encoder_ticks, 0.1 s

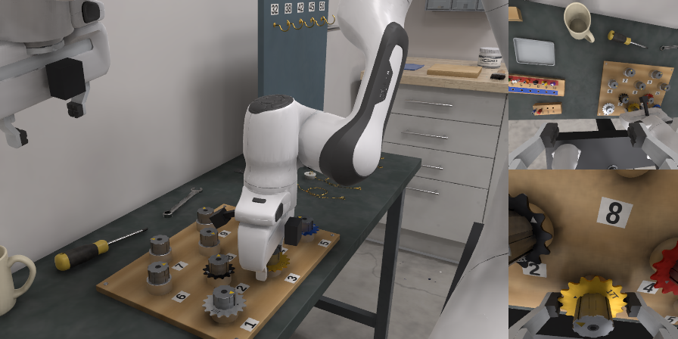R joints 9 27 32 130 -30 30 -127, 440 5 36, 0 -1 -100, 21 -98 1, 71. L joints 5 -8 2 124 8 54 -172, 597 283 330, 16 -12 -98, 9 -99 14, 80. Camera 93 626 477, 49 -80 -36, -85 -52 0
2150,2359,2416,3528,1703,2389,607,71,2100,1961,2070,3462,2138,2659,96,80

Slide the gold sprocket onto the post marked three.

2150,2359,2416,3528,1703,2388,607,80,2100,1961,2070,3462,2138,2659,96,80
